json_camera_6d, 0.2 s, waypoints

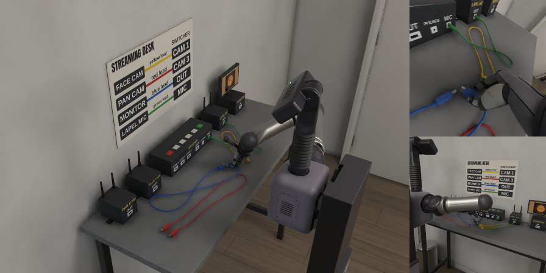R 125 124 1870, -46 78 43, 41 -24 88, 0, tips 14 29 104, 19 50 107, 4 34 54, -8 32 49. Base. Camera 1164, 0 -83 -56
{"arm": {"position": [0.125, 0.124, 1.870], "rotation": [-0.786, -0.581, 0.213, 0.414, -0.237, 0.879], "gripper": 0.000, "thumb": [0.014, 0.029, 0.104], "index": [0.019, 0.050, 0.107], "middle": [0.004, 0.034, 0.054], "ring": [-0.008, 0.032, 0.049]}, "base": [0.000, 0.000, 0.000]}

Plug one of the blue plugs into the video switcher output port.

{"arm": {"position": [0.125, 0.124, 1.870], "rotation": [-0.782, -0.584, 0.218, 0.420, -0.236, 0.876], "gripper": 0.000, "thumb": [0.019, 0.035, 0.103], "index": [0.019, 0.046, 0.107], "middle": [0.004, 0.033, 0.054], "ring": [-0.008, 0.032, 0.049]}, "base": [0.000, 0.001, 0.000]}
